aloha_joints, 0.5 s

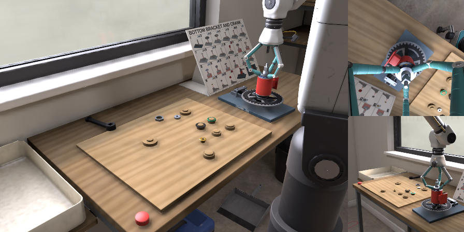R joints 44 114 -96 90 -65 44 76, 157 -696 116, 0 0 -100, 38 93 0, 33, tips 0 -22 166, 20 11 166, -20 12 167. Torso joints 501. Base. Camera 72 459 532, 33 -82 -46, -93 -38 0
[0.776, 1.992, -1.677, 1.565, -1.132, 0.760, 1.326, 0.19, 0.000, -0.022, 0.166, 0.020, 0.011, 0.166, -0.020, 0.012, 0.167, 0.501, 0.000, 0.000, 0.000]

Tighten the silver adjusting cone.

[0.582, 1.996, -1.586, 1.578, -1.014, 0.682, 2.491, 0.10, 0.000, -0.011, 0.160, 0.004, 0.005, 0.158, -0.005, 0.002, 0.159, 0.500, 0.000, 0.000, 0.000]
